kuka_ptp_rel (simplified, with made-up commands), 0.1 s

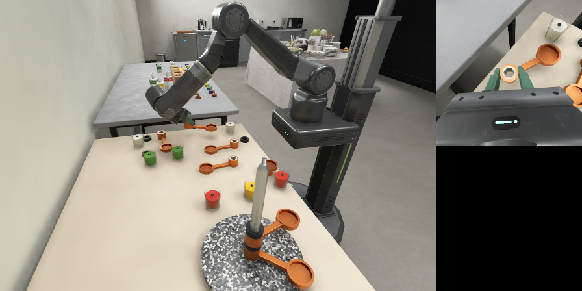R joints -7 68 63 -27 86 -29, 593 -99 71, -49 -51 -71, -72 69 0, 38. Torso joints 458. Camera 627 842 502, -16 -84 -51, -98 18 0

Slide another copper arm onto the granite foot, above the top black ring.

PTP_REL {A1 -2.28, A2 -1.66, A3 1.69, A4 -0.48, A5 -0.07, A6 -0.62}
GRIP(25.2)
